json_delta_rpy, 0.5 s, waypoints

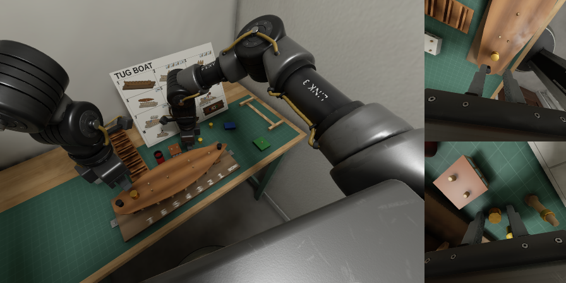R 562 -86 14, 0 -1 -100, 97 -25 0, 40. L 381 124 186, 0 -1 -100, -86 -51 1, 31. Base. Camera 121 -25 599, 58 -20 -79, -33 -94 0

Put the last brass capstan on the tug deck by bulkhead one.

{"right": {"position": {"x": 0.3, "y": -0.1, "z": -0.3}, "grip": 0.00}, "left": {"position": {"x": 0.1, "y": 0.1, "z": -0.1}}, "base": {"forward": 0.1, "left": 0.0, "turn_left": 0.0}}
